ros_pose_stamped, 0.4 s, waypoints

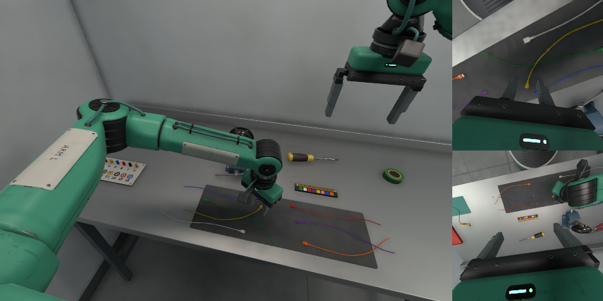R 568 -165 1188, 0 0 -100, 0 100 0, 110. L 525 8 857, 0 0 -100, 58 82 0, 40. Camera 138 18 1424, 73 17 -67, 22 -97 0
right_pose: {position: {x: 0.5684, y: -0.1653, z: 1.1878}, orientation: {x: 0.000, y: -1.000, z: 0.001, w: 0.001}}
right_gripper: {position: 0.1100}
left_pose: {position: {x: 0.5255, y: 0.0083, z: 0.8573}, orientation: {x: 0.302, y: 0.953, z: 0.001, w: 0.001}}
left_gripper: {position: 0.0400}

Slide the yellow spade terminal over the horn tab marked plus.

right_pose: {position: {x: 0.5688, y: -0.1650, z: 1.1881}, orientation: {x: 0.000, y: -1.000, z: 0.000, w: 0.001}}
left_pose: {position: {x: 0.5295, y: 0.0057, z: 0.8492}, orientation: {x: 0.303, y: 0.953, z: -0.002, w: 0.002}}
